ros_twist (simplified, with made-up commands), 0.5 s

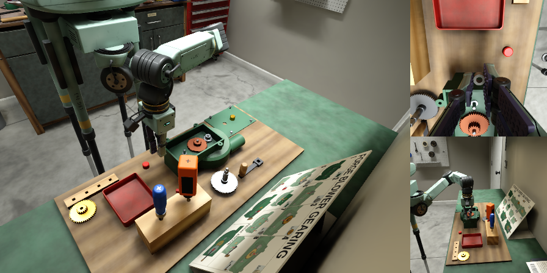R 592 -75 143, -1 0 -100, -100 0 1, 13. Camera 994 -318 623, -51 54 -68, 67 74 8

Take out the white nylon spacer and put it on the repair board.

twist: {linear: {x: 0.032, y: -0.012, z: -0.173}, angular: {x: 0.00, y: 0.00, z: 0.00}}
gripper: {position: 0.000}
